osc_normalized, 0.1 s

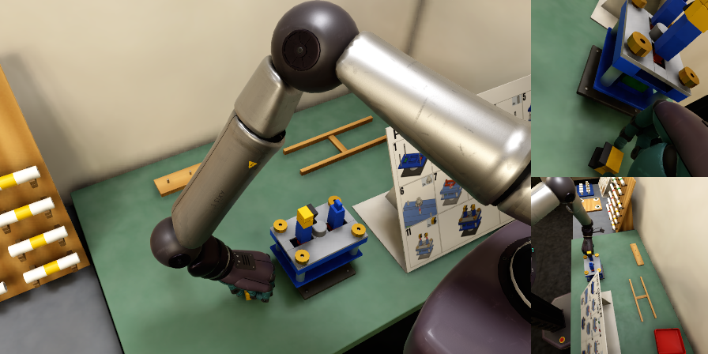R 423 175 28, 0 0 -100, -44 -90 0, 17, tips 15 25 123, 16 69 125, 6 43 74, -10 40 66, -21 39 59. Camera 65 433 807, 53 -43 -73, -63 -78 0

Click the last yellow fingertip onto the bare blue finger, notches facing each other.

[0.000, -0.001, -0.003, 0.000, 0.000, 0.000, 0.59, 0.000, 0.000, 0.000, 0.000, 0.000, 0.000, 0.000, 0.000, 0.000, 0.000, 0.000, 0.000, 0.000, 0.000, 0.000]
